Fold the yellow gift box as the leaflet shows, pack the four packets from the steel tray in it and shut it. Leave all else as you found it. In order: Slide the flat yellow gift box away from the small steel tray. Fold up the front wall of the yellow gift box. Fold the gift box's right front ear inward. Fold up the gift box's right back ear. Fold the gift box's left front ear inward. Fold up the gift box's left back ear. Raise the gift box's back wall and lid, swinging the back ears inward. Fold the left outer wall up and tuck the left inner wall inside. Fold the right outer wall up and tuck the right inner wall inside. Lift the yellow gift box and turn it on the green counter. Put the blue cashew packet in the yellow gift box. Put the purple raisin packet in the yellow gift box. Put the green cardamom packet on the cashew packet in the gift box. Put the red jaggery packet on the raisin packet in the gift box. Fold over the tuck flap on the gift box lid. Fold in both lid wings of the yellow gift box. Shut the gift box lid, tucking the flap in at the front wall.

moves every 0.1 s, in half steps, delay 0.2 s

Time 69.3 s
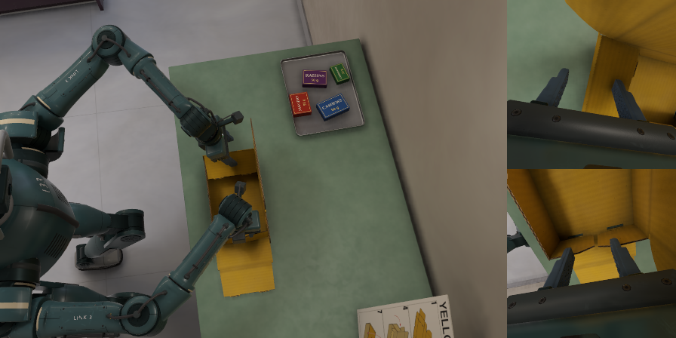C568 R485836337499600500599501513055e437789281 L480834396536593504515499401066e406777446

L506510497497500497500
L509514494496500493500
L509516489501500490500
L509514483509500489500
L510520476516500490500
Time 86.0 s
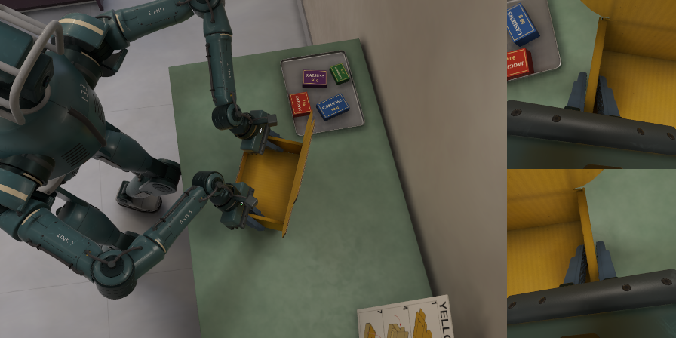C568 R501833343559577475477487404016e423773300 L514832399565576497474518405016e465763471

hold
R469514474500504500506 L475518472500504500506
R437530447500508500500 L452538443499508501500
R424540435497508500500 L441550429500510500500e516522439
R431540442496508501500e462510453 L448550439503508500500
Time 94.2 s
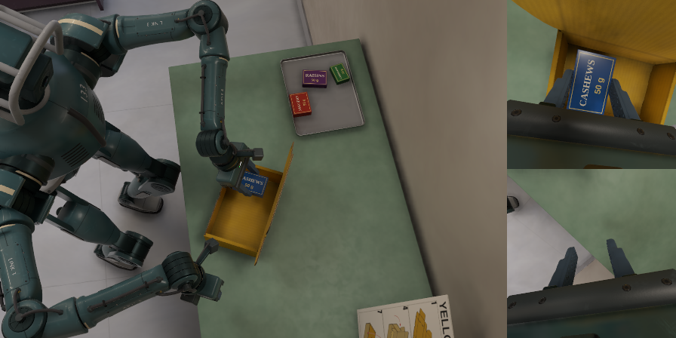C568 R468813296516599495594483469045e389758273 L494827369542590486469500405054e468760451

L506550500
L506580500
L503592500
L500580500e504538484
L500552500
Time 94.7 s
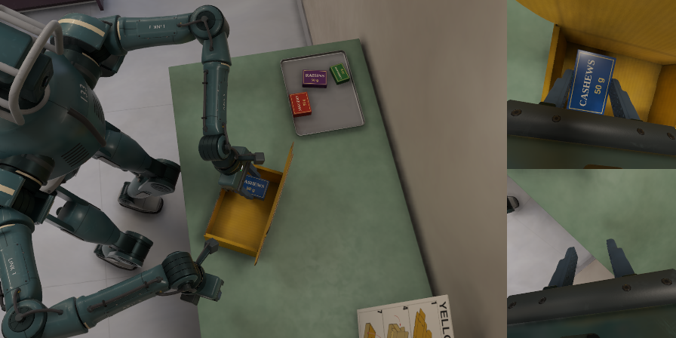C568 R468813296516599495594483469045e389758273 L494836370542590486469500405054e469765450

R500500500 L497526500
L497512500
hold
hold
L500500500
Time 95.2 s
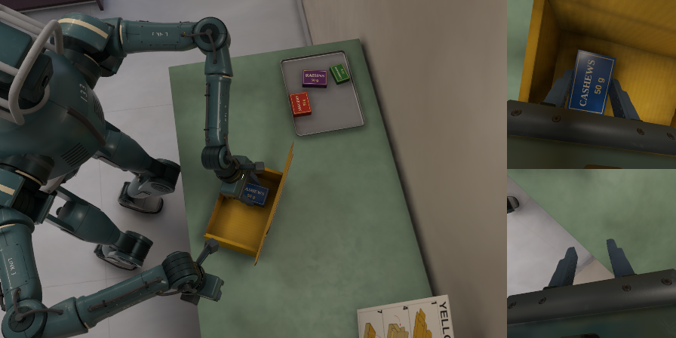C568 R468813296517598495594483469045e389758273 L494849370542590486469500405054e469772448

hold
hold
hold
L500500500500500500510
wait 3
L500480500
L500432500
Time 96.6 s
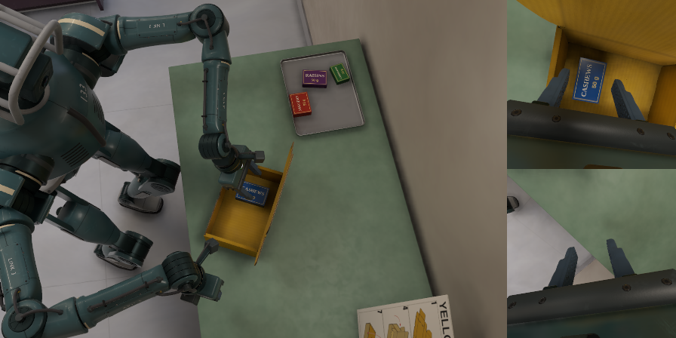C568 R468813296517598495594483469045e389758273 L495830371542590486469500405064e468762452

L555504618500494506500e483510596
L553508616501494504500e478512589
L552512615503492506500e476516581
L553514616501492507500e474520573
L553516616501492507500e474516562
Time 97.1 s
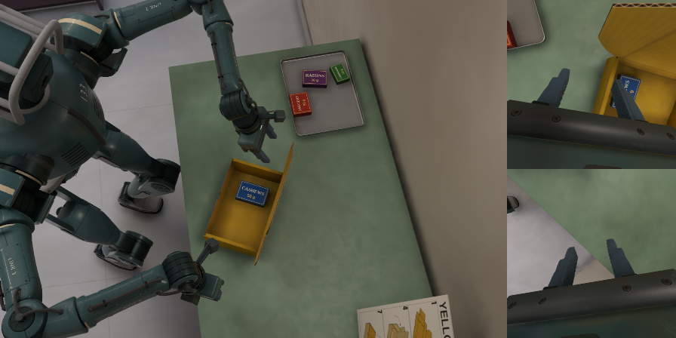C568 R468813296517598495594483469045e389758273 L507824396539591489474499404064e464760474

L555516615501490507500e474514554
L556516613501490507500e479514541
L558518612501490507500
L558520612501490507500
L558522612503488508500
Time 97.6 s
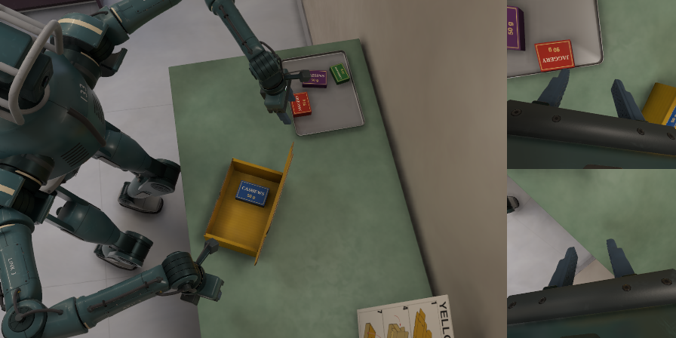C568 R468813296516599495594483469045e389758273 L522828427533594493482499402064e457765490

L560522609503488508500
L556524599503488508500e511512486
L546526581501490507500
L532520552501494504500
L517512526
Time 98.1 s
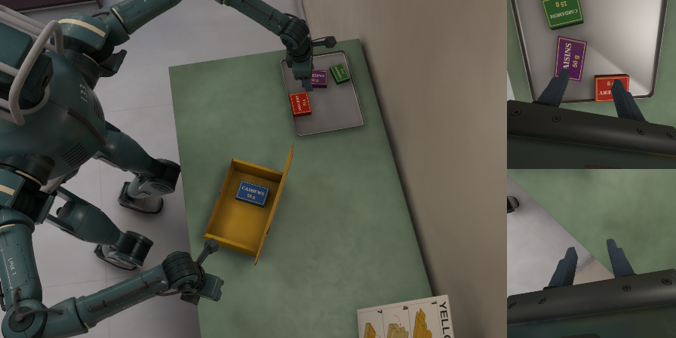C568 R468813296517598495594483469045e389758273 L537834457526597497492499400064e456770492

hold
hold
hold
L499518501500500500504
L499538504
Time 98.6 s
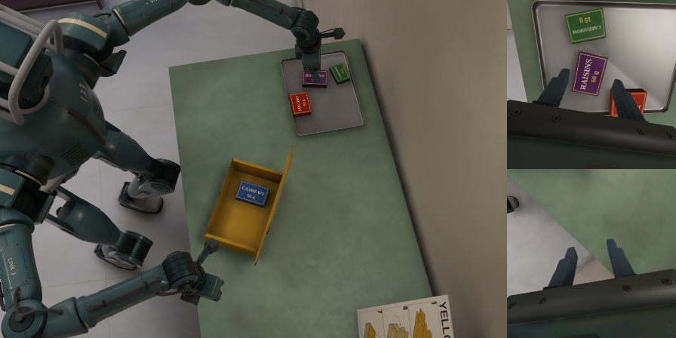C568 R468813296516599495594483469045e389758273 L542837463524597498495500400064e458772489

L499550504
L500550500
L500538497501502499500
L500524500
L500510500500500500500
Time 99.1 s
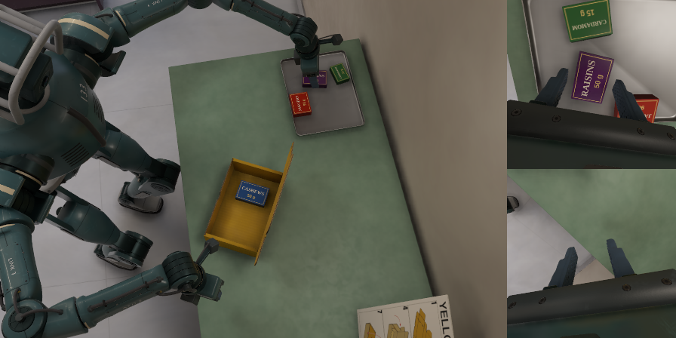C568 R468813296516599495594483469045e389758273 L542846464524597498495500400068e459776489

hold
L500500500
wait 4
L500500503
hold
hold
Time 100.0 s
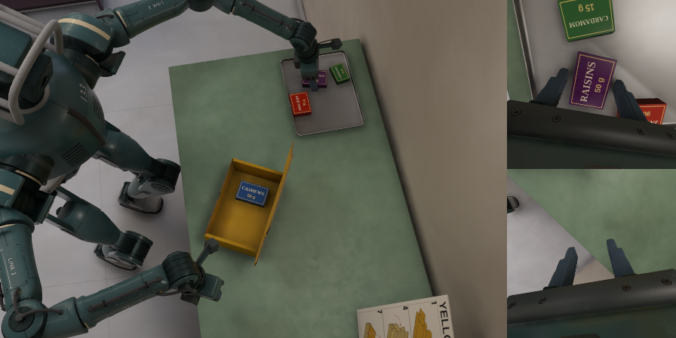C568 R468813296516599495594483469045e389758273 L542849464524597498494500400068e459777488

hold
L500502500500500500480
hold
hold
hold
hold
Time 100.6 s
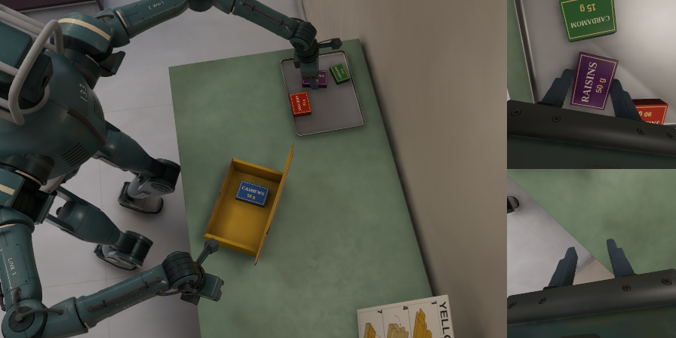C568 R468813296516599495594483469045e389758273 L542849464524597498494500400053e459777488

hold
L499492499500500500495
L499482499
L500456500
L499426499e496462507
L482422476500502500500
L454446439500506500500
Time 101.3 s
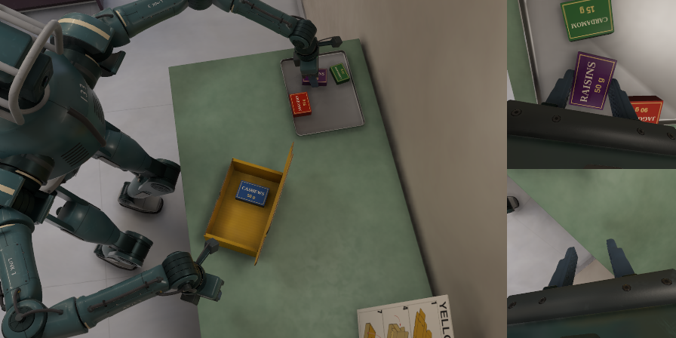C568 R468813296516599495594483469045e389758273 L541845464524597499494500400051e458776489

L432476412500508500500
L424488398500508500500
L425494394499508501500e503486494
L427496389499508501500e510484482
L430494389500508500500e517482469
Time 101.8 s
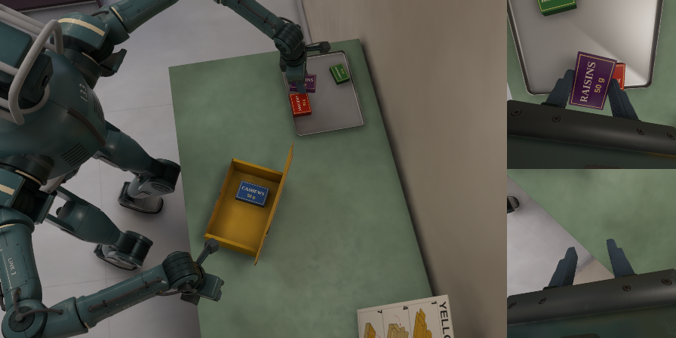C568 R468813296516599495594483469045e389758273 L529833448525597498489500401051e455768494

L433492389501508501500e521484459
L437488388500508500500e526484449
L440490385499508501500e529486438
L444488384499508501500e529486429
L450486381500508500500e529486415
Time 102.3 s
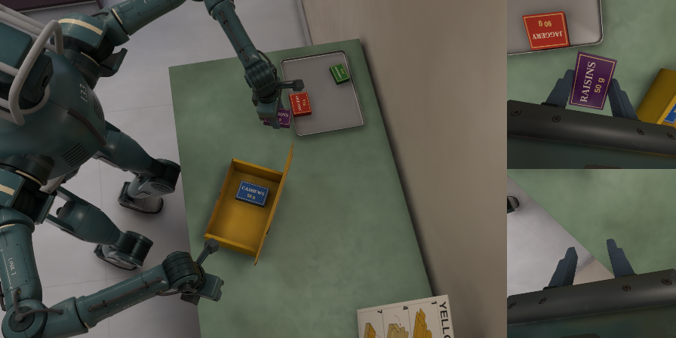C568 R468813296516599495594483469045e389758273 L510831418524597496482500402051e460764485

L455486381500508500500e526488407
L458488378500506500500e520490401
L462490377499506501500e515494395
L464492375499506501500e506494393
L467494375499506499500
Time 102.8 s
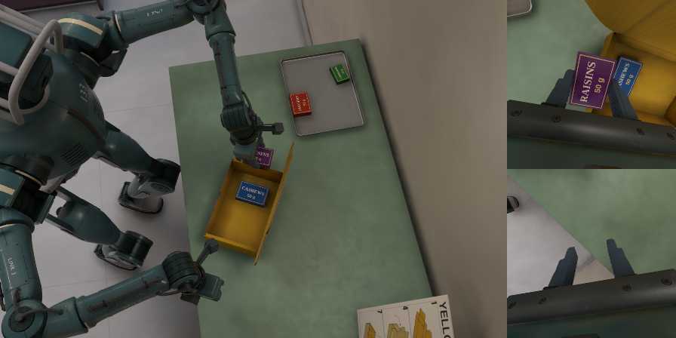C568 R468813296516599495594483469045e389758273 L497827386524597495476501403051e467760462

L467498375499506499500
L471502388500506500500
L475506409500506500500
L483506443
L493502476
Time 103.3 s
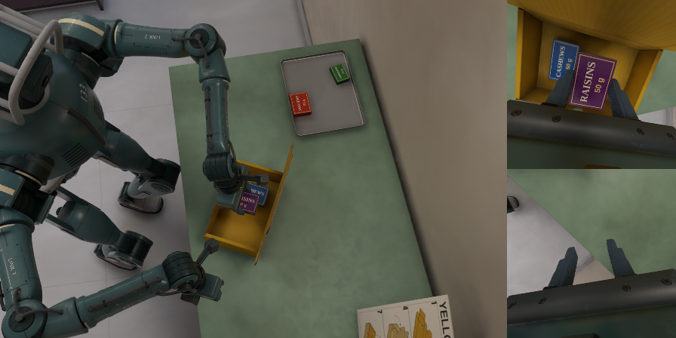C568 R468813296516599495594483469045e389758273 L488827354523597493471500404051e466762432

hold
hold
hold
L501534499e500510497
L506568497e500526492
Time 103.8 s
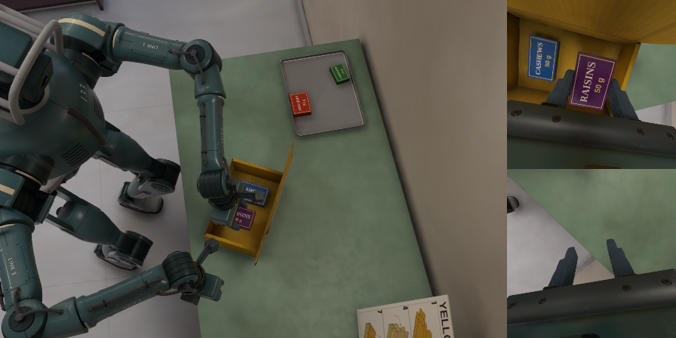C568 R468813297516598495594483469045e389758273 L485827346523597493469500405051e464763425

L504590496
L501588499
L500568500
L500540500
L499516501
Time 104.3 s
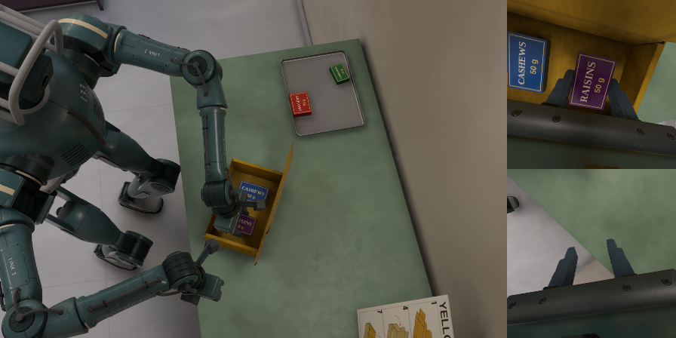C568 R468813296516599495594483469045e389758273 L486844346523597493469500405051e464771422

L500504500
L500500500
hold
L499500499500500500510
L500500500
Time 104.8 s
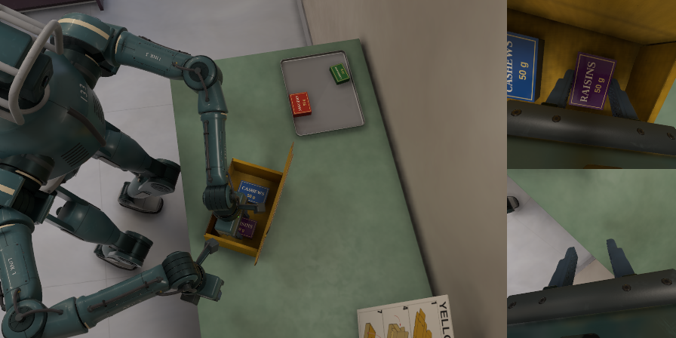C568 R468813296516599495594483469045e389758273 L486849346523597493469500405051e464775422

hold
hold
L500490500
L500442500
L501392504e501440516
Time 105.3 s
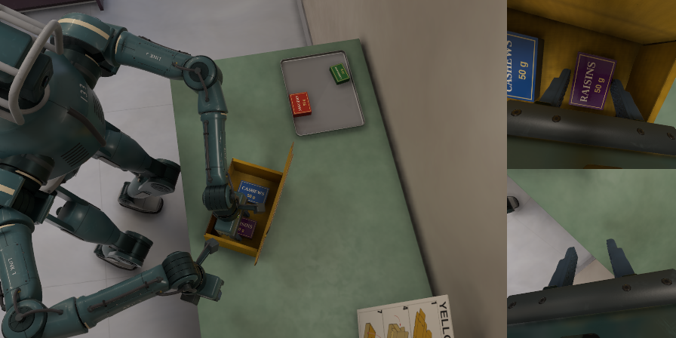C568 R468813296516599495594483469045e389758273 L486849346523597493469500405061e464775422

L507374521500498497500e503428531
L517392545500496497500e505436551
L532432584500490494500e511452582
L542474616500488494500e514472605
L549500632501486493500e511488616
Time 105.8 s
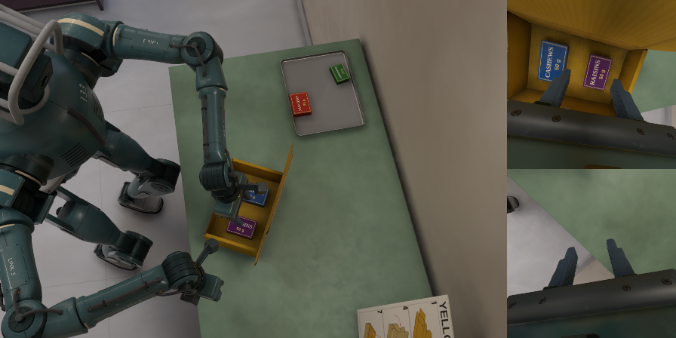C568 R468813296517599495594483469045e389758273 L489824352525597493471500404061e465761429

L549508632500484492500e504498612
L550510630500484492500e495500609
L552510632501484490500e487504609
L555512629501484490500e481506598
L555514629501484490500e477512593
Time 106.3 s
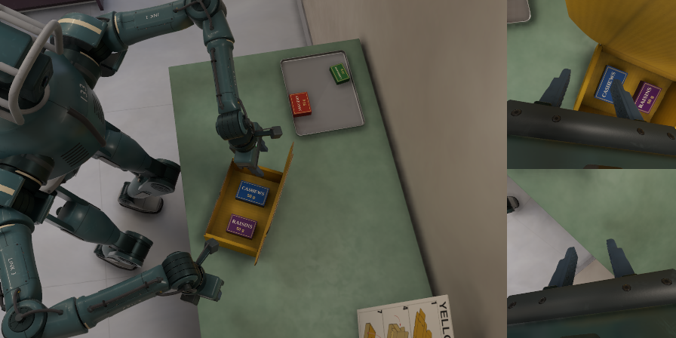C568 R468813296516599495594483469045e389758273 L502824387533594497485502401061e467757458

L556512627501484490500e473514586
L560512626501482490500e470512578
L565512625501482490500
L567512622500480489500
L573514619500480489500
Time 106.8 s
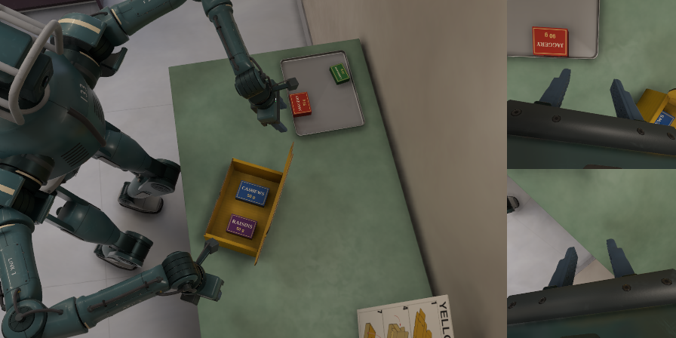C568 R468813296516599495594483469045e389758273 L517827421542591503500503400061e460760483

L580510615500480489500e483516531
L589510609501480487500e494510511
L596510602501480487500e506512494
L603514592501480487500e520520475
L609518581501480487500e531528455
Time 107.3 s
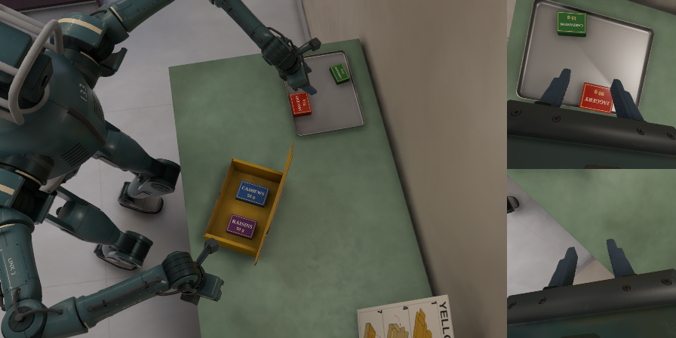C568 R468813296517598495594483469045e389758273 L539830452550586511519502402061e455765493

L595522558500482489500e537532444
L569524536499486490500e528528449
L538516516
L513506501500498497500
hold
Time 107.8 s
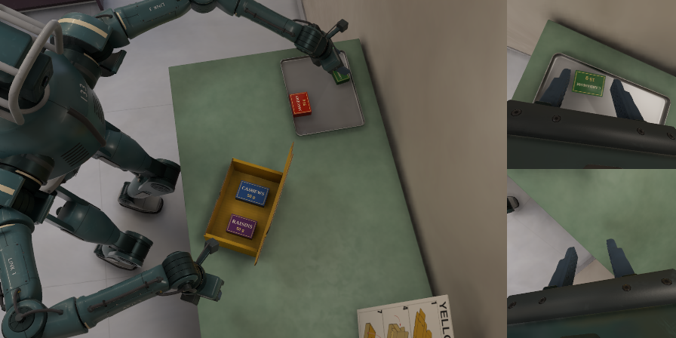C568 R468813296516599495594483469045e389758273 L562836469555581520534500406061e462772483

hold
hold
hold
L503498497
hold
hold
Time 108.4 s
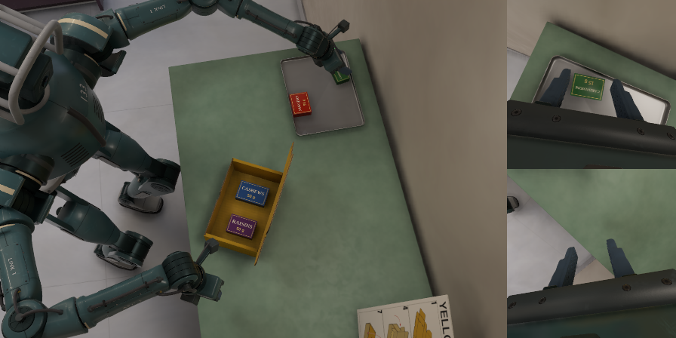C568 R468813296516599495594483469045e389758273 L562836469555581520534500406061e462773481

hold
L497520500500500500515
L496540499500502500500
L496550499
L499548501
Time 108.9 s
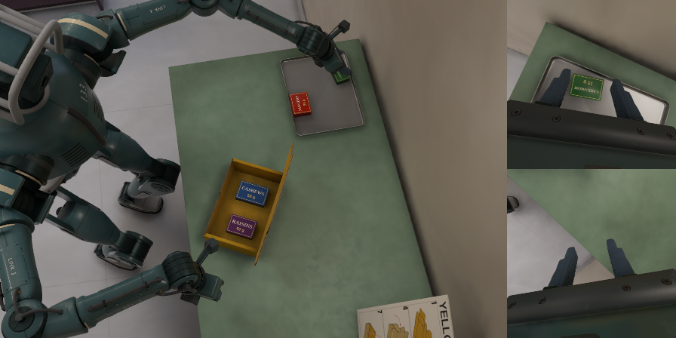C568 R468813296517598495594483469045e389758273 L563837469555581520534500406063e463774481

L500538500
L500524500
L500510500
hold
hold
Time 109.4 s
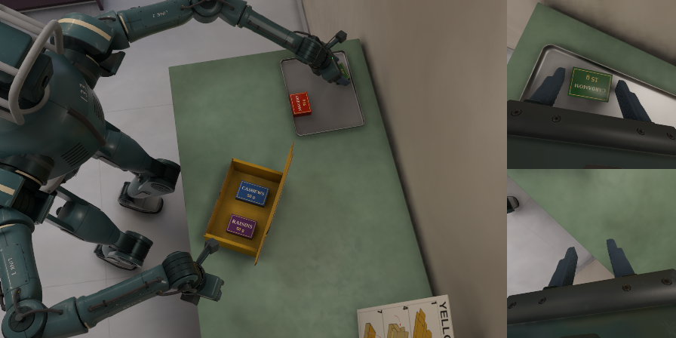C568 R468813296516599495594483469045e389758273 L562848469555581519533500406076e463779479

hold
hold
L499502501
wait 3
L500500500500500500480
hold
hold
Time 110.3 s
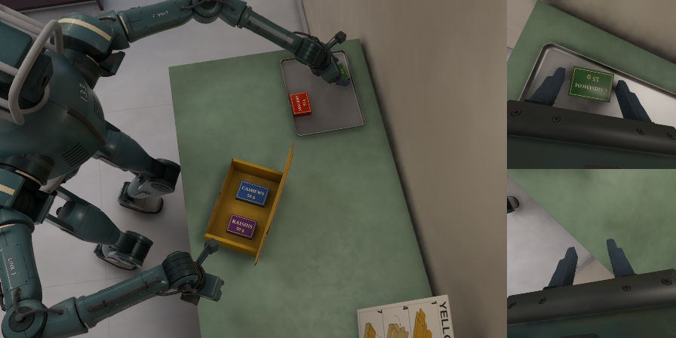C568 R468813296516599495594483469045e389758273 L562848469555581519533500406076e463779479

hold
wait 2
L500494500500500500495
L500482500
L500456500
L500422500
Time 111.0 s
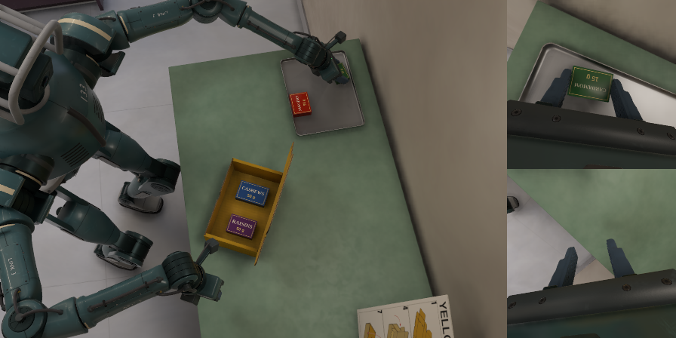C568 R468813296516599495594483469045e389758273 L562848469555581519533500406059e463779480

L483420477500502500500e487448521
L455444438500508500500e484452527
L431474411501514501500e480468531
L418488401500516500500e483474525
L414494396500516500500
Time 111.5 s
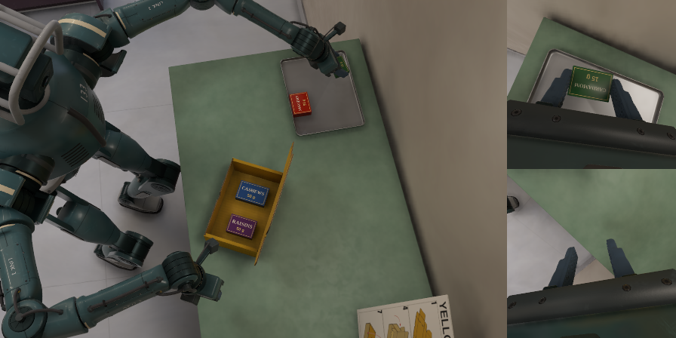C568 R468813296516599495594483469045e389758273 L558832463556581518531500405058e461770485

L413496395500516500500
L414494394499518501500
L417492394499520501500e507486484
L420490391500520500500e513480470
L421488387500522500500
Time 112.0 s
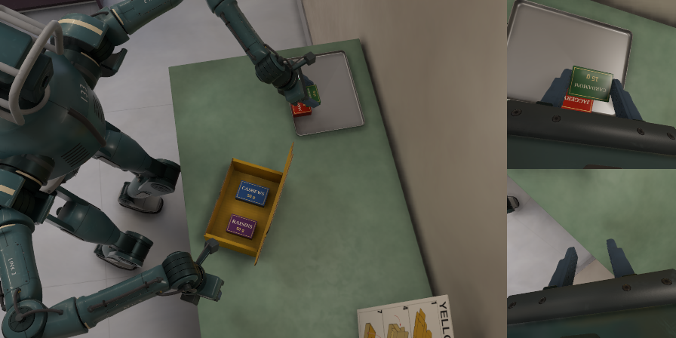C568 R468813296516599495594483469045e389758273 L535830436558581509516500401058e458765488

L425486388501522501500
L428486385500522503500e521482442
L430488384499522501500
L434486382500524500500
L437488380500526500500e519490419
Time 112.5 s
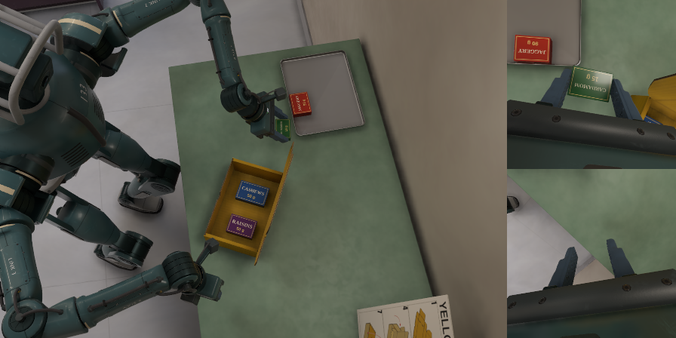C568 R468813297516599495594483469045e389758273 L515826407559581498497500400058e462760477

L440492380500526500500e514488412
L448500391500524500500e512500418
L462512414500520500500e509510435
L478516446497512500500e504508459
L490508476497506500500
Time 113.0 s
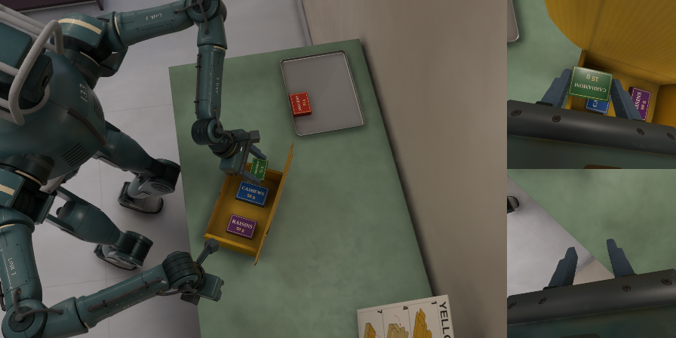C568 R468813296516599495594483469045e389758273 L498824376557581486475501403058e467758456

hold
hold
hold
hold
L500534503
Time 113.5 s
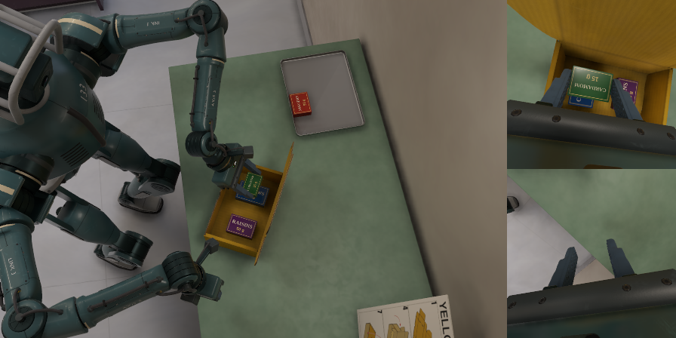C568 R468813296516599495594483469045e389758273 L495826368556581481469500405058e467759451

L500568503
L501572501
L500554500
L500540500e501516490
L500532500e501514493
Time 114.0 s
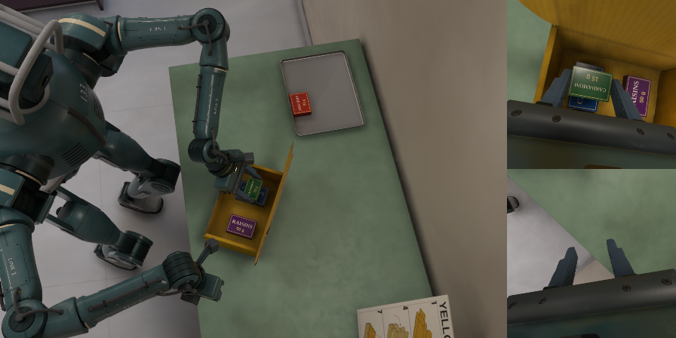C568 R468813296516599495594483469045e389758273 L495838369556581481469500405058e469765450

L500516500e500506494
Le500502497
L500500500
hold
hold
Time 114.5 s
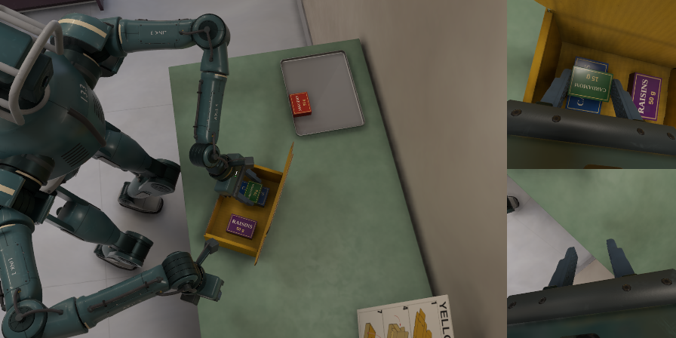C568 R468813296516599495594483469045e389758273 L495843369556581481469500405058e469769448

hold
L500500500500500500510
hold
hold
hold
L500472500
